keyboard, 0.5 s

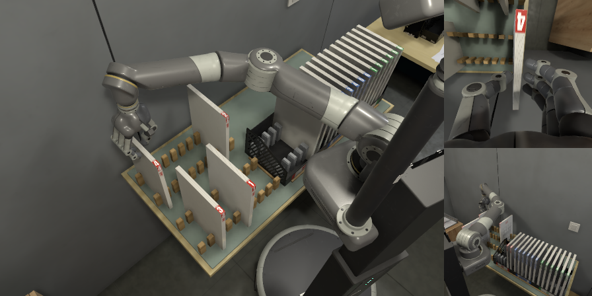R -289 943 682, -5 100 -4, -74 -6 -67, 22, tips 0 -24 176, 30 22 178, 0 22 178, -30 22 178. Base. Camera 1261, -1 82 58, 100 2 0

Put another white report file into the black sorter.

> f4 x1
